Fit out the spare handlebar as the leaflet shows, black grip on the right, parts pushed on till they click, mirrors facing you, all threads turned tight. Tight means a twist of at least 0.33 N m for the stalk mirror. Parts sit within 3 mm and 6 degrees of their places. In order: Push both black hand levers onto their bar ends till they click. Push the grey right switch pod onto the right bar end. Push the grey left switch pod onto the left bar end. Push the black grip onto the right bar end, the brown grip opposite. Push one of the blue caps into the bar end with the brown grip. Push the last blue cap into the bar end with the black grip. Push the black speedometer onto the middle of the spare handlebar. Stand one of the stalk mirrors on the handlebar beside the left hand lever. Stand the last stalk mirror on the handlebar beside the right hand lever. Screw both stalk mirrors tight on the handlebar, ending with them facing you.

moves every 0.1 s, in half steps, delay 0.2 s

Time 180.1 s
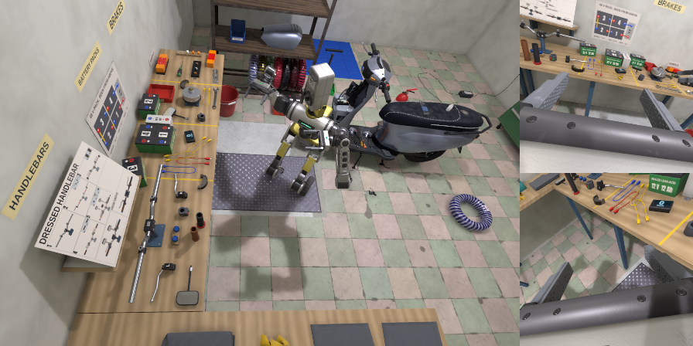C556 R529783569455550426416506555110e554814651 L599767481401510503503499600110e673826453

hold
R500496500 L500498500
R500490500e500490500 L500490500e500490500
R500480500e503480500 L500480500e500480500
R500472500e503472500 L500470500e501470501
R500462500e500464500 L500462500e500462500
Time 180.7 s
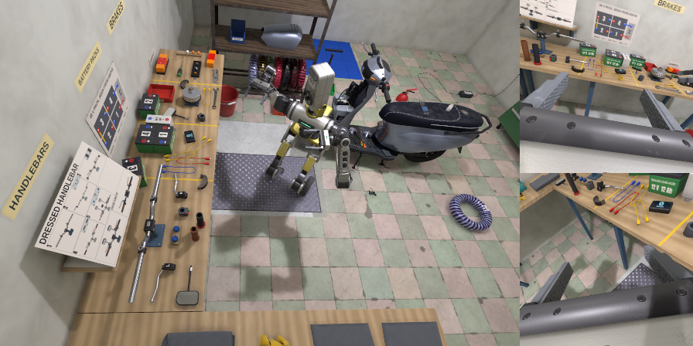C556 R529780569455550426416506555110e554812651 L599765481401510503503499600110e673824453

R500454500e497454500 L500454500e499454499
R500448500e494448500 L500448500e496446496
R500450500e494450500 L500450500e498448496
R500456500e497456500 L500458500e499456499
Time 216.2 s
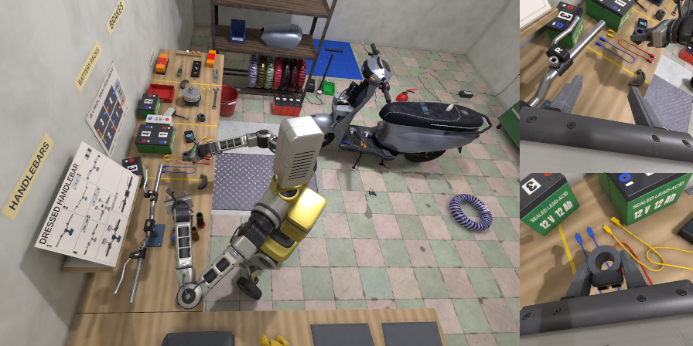C556 R437812482429567523530500595041e547765479 L439777401474562574594500533070e466759291

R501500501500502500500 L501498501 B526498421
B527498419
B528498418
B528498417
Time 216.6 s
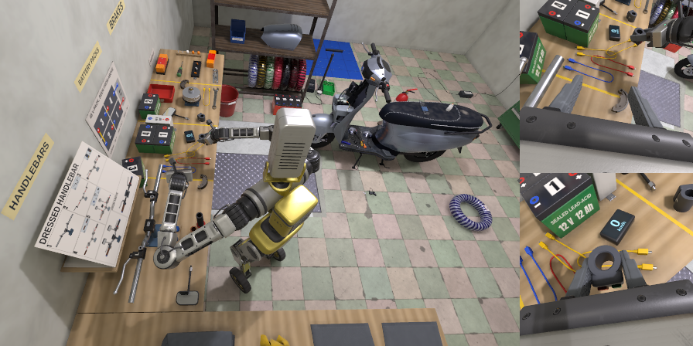C556 R459812518437567540553500585041e565765489 L442777439493562578600500509070e441760326

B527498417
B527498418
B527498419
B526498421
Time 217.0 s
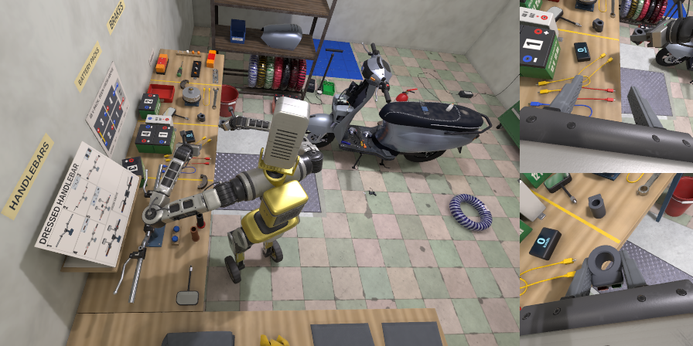C556 R491812549449567554573500569041e586765494 L454777477513562578599500484070e424760368

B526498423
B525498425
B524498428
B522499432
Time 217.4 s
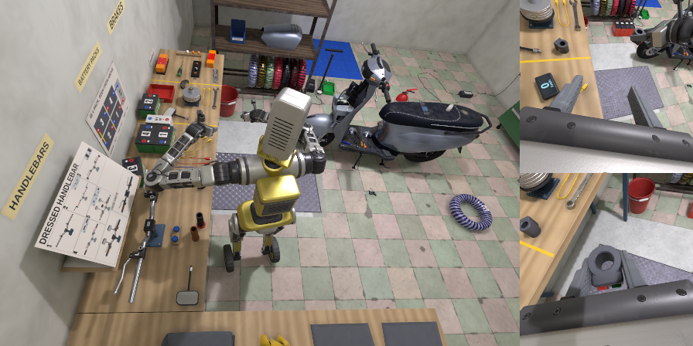C556 R527812570463567565587500549041e606765494 L474777509531562572592500461070e419760410

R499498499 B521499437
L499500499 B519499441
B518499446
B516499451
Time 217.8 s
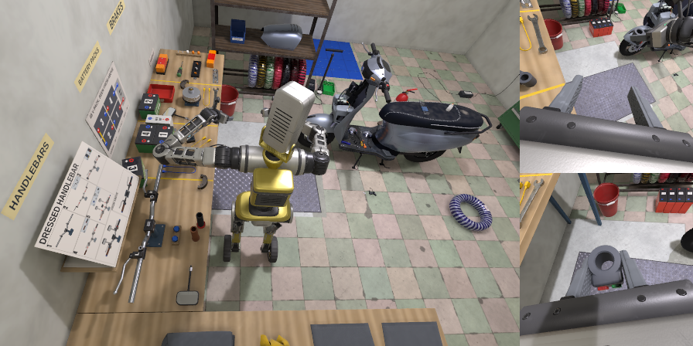C556 R560812580477567571595500531041e623765490 L496777531545562565582500443070e423760445

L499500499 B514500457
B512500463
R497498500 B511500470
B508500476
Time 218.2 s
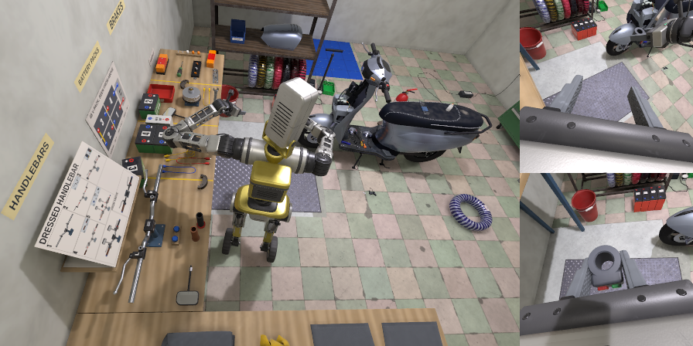C556 R584812583487567573598500518041e633765485 L513777543553562558574500433070e429759468

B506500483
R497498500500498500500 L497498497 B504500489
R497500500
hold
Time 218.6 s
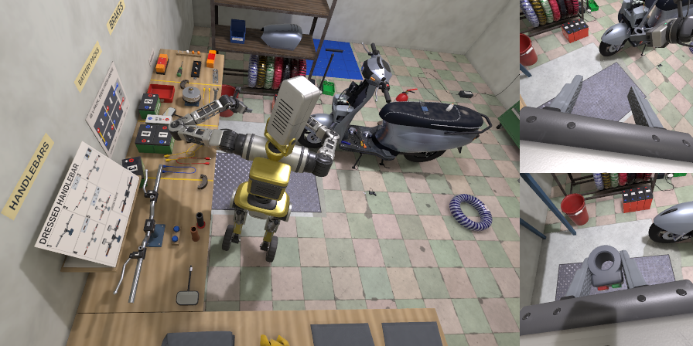C556 R593812584491567574599500513041e637765483 L521777548556562555570500428070e432759477

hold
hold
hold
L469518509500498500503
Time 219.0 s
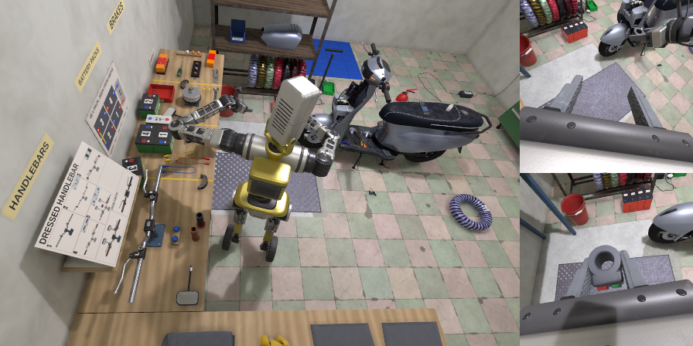C556 R593812584490567574599500513041e637765483 L521777548556562555570500428070e432759477

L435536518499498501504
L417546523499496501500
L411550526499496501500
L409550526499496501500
